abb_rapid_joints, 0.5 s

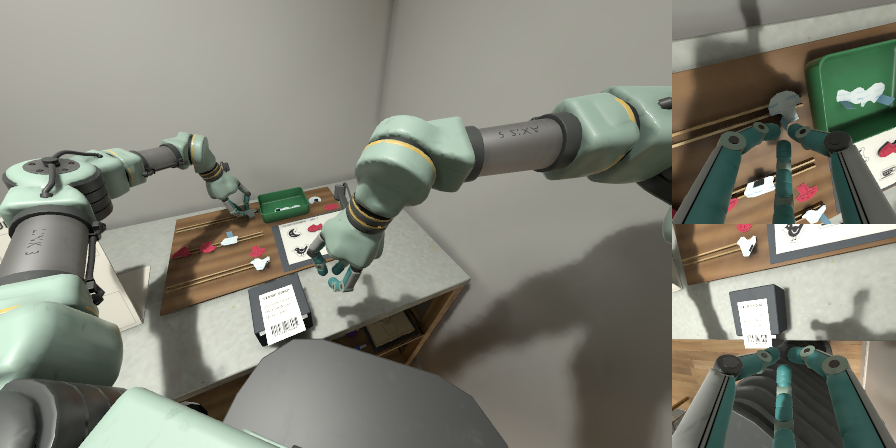R joints 113 10 -93 118 -95 73 -6, 334 101 201, -1 32 -95, 4 -94 -33, 13, tips 0 -15 147, 12 7 147, -12 7 147. L joints 98 57 -113 60 -90 77 -60, 590 504 61, 22 -15 -96, 79 -55 27, 11, tips 0 14 147, 11 -7 146, -12 -7 147. Torso joints 298. Base. Camera 106 27 539, 71 21 -67, 28 -96 0
T_ROB_R: MoveAbsJ [112.8,10.2,-93.4,117.9,-95.0,72.9,-5.7], vmax, fine, tool0;
T_ROB_R: g_MoveTo 12.6;
T_ROB_R: Set_thumb [0.0,-14.5,146.5];
T_ROB_R: Set_index [12.2,6.9,146.9];
T_ROB_R: Set_middle [-12.3,7.3,146.9];
T_ROB_L: MoveAbsJ [98.3,57.3,-113.2,59.6,-90.0,77.4,-59.7], vmax, fine, tool0;
T_ROB_L: g_MoveTo 11.1;
T_ROB_L: Set_thumb [0.0,13.6,146.8];
T_ROB_L: Set_index [11.5,-6.6,146.5];
T_ROB_L: Set_middle [-11.8,-7.1,146.8];
Set_torso [297.5];
Set_base [0.0,0.0,0.0];

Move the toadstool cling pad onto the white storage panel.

T_ROB_R: MoveAbsJ [112.8,10.3,-93.4,117.9,-95.0,73.0,-5.8], vmax, fine, tool0;
T_ROB_R: Set_thumb [0.0,-15.1,146.8];
T_ROB_R: Set_index [13.0,7.5,147.0];
T_ROB_R: Set_middle [-12.2,7.4,146.9];
T_ROB_L: MoveAbsJ [92.0,60.9,-108.0,61.7,-84.5,67.6,-60.0], vmax, fine, tool0;
T_ROB_L: g_MoveTo 0.9;
T_ROB_L: Set_thumb [0.0,8.6,146.8];
T_ROB_L: Set_index [8.0,-4.6,146.5];
T_ROB_L: Set_middle [-7.3,-4.1,146.8];
Set_base [0.0,0.1,0.0];
